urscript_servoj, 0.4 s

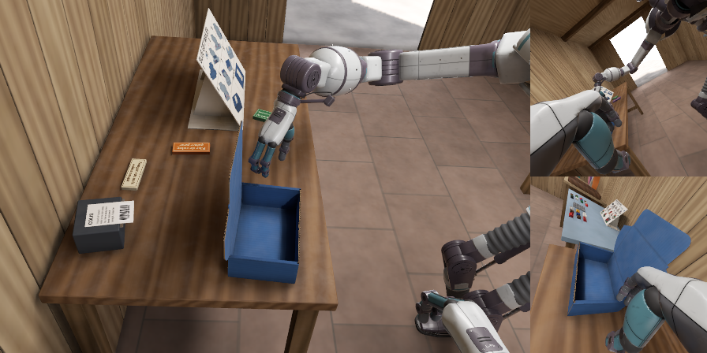R joints 87 36 -53 94 68 -69 -6, 809 -85 907, 1 0 -100, 63 78 1, 67, tips 21 14 153, 29 102 154, 6 102 154. L joints 94 92 -72 100 149 -71 -86, 543 467 993, 3 -37 -93, -16 91 -37, 54, tips 21 -21 154, 30 -95 155, 6 -95 155. Torso joints 412. Base. Camera 900 818 1673, -6 -74 -67, -100 2 7
servoj([1.5136, 0.6318, -0.9191, 1.6431, 1.1851, -1.2124, -0.1031]) # right
rq_move(110) # right
set_thumb([0.021, 0.014, 0.153]) # right
set_index([0.029, 0.102, 0.154]) # right
set_middle([0.006, 0.102, 0.154]) # right
servoj([1.6391, 1.6007, -1.2624, 1.7519, 2.6020, -1.2459, -1.4966]) # left
rq_move(140) # left
set_thumb([0.021, -0.021, 0.154]) # left
set_index([0.030, -0.095, 0.155]) # left
set_middle([0.006, -0.095, 0.155]) # left
set_torso([0.412])
set_base([0.000, 0.000, 0.0000])

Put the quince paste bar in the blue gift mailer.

servoj([1.4836, 0.7060, -0.9136, 1.7631, 0.9952, -1.2307, 0.2482]) # right
rq_move(106) # right
set_thumb([0.021, 0.013, 0.153]) # right
set_index([0.029, 0.103, 0.154]) # right
set_middle([0.006, 0.103, 0.154]) # right
servoj([1.6397, 1.6003, -1.2616, 1.7514, 2.6011, -1.2470, -1.4955]) # left
rq_move(139) # left
set_thumb([0.021, -0.021, 0.153]) # left
set_base([0.000, 0.000, -0.0002])
